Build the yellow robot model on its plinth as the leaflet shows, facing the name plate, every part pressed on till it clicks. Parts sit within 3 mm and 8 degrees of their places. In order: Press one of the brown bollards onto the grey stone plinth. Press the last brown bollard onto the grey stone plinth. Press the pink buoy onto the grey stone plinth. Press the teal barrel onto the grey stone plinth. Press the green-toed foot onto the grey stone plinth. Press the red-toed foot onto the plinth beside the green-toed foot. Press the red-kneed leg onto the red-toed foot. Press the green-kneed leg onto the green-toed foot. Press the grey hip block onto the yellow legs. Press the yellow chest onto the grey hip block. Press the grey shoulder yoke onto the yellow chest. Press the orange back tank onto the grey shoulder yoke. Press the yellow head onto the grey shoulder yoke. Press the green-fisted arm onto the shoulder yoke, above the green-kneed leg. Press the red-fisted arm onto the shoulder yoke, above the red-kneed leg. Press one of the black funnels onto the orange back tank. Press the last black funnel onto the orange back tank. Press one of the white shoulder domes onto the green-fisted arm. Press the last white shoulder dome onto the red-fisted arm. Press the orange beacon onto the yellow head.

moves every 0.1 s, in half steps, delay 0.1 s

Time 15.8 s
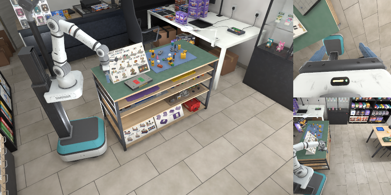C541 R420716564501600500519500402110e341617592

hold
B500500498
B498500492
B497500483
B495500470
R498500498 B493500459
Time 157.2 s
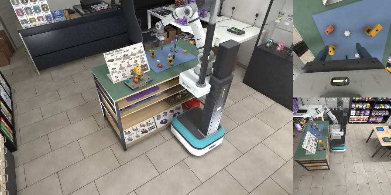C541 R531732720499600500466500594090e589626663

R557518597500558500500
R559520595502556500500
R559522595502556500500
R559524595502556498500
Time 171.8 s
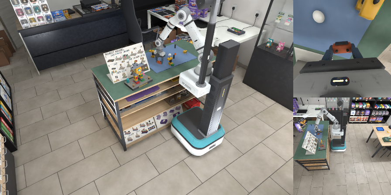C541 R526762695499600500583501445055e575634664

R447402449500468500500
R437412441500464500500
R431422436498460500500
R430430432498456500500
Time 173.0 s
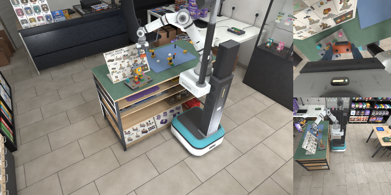C541 R484722656500600500596500529055e570630641

R424488426500452502500
R432500432498458500500
R449516449498468500500
R469534474500482500500
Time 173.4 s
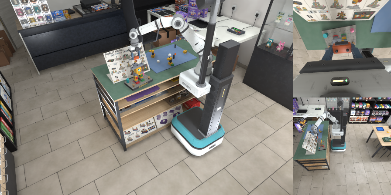C541 R469720642500600500582500558055e560637635

R490534493500494502500
R500520500
hold
hold
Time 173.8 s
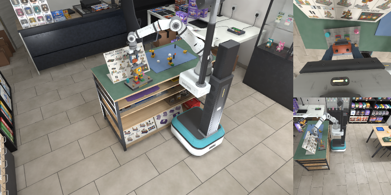C541 R467726640500600499579501562055e556641634

hold
R500508500
R500516500
R500520500
R498518500
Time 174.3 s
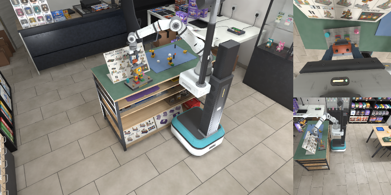C541 R467727640500600499579501562055e555641634

R500518500
R500520500
R500520500
R500526500
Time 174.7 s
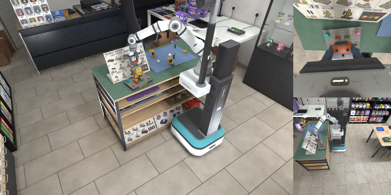C541 R467730640500600499579501562055e554642634

R500526500500500498500
R500524498
R500514498
R500502498
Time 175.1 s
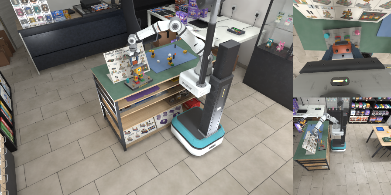C541 R467730640500600499579501562055e554643635

hold
R500500500
hold
hold
R500500500500500500511
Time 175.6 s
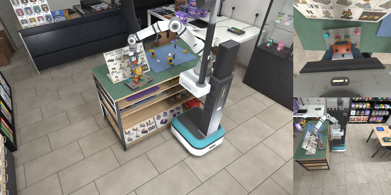C541 R467730640500600499579500562055e554643634

hold
hold
hold
R500484500
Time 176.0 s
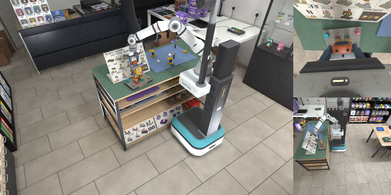C541 R467731640500600499579500562066e554643634

R500458500
R515438515
R544434542
R572448570
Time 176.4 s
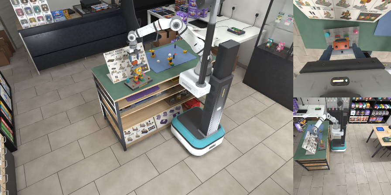C541 R468722642500600500579500562066e557640635

R589468587500498500500
R597486591
R599496593
R599500593500498498500
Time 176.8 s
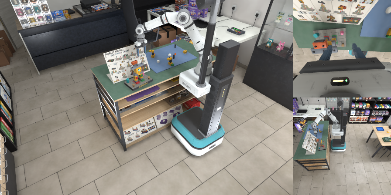C541 R486716659499600499578501563066e571630640

R597504593
R597506593500498500500
R597508593502498500500
R599510593
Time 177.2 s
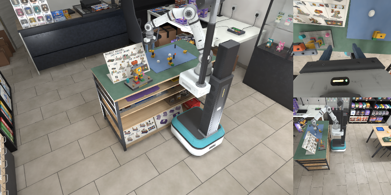C541 R506717677499600499577501564066e584623645

R597514593502498498500
R597516593500498498500
R597516593500498498500
R597516593500498500500
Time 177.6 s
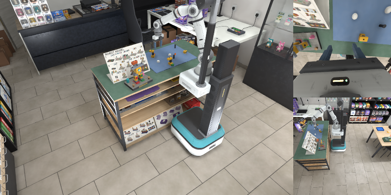C541 R526720696500600499576501565066e594620649

R597518593502498500500
R595522593502498498500
R595524593502498498500
R595526593
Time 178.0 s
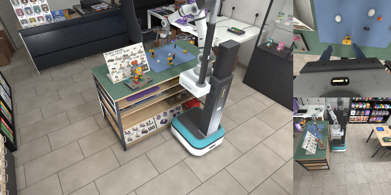C541 R546724714500600500575501566066e600619654

R595526593500498500500
R595528593
R593530593502498498500
R595534591502498498500
